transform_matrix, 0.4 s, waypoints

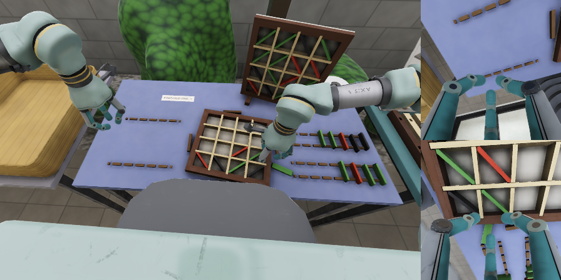R 394 -169 65, 0 1 -100, 75 -67 -1, 41, tips 0 -29 147, 24 14 147, -25 14 147. L 414 327 176, 0 0 -100, 21 -98 0, 21, tips 0 18 147, 17 -9 147, -16 -9 147. Base. Camera 95 6 599, 54 4 -84, 7 -100 0
right matrix: 0.666 0.746 -0.005 0.394 0.746 -0.666 0.006 -0.169 0.002 -0.008 -1.000 0.065; gripper: 0.041; thumb: 0.000 -0.029 0.147; index: 0.024 0.014 0.147; middle: -0.025 0.014 0.147
left matrix: 0.978 0.209 -0.003 0.414 0.209 -0.978 -0.004 0.327 -0.004 0.003 -1.000 0.176; gripper: 0.021; thumb: 0.000 0.018 0.147; index: 0.017 -0.009 0.147; middle: -0.016 -0.009 0.147
base: 0.000 0.000 0.000

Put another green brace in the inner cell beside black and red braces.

right matrix: 0.413 0.911 0.002 0.372 0.911 -0.413 -0.002 -0.240 -0.001 0.003 -1.000 0.042; gripper: 0.042; index: 0.025 0.015 0.147
left matrix: 0.978 0.209 -0.003 0.414 0.209 -0.978 -0.003 0.327 -0.004 0.002 -1.000 0.176; index: 0.016 -0.009 0.147
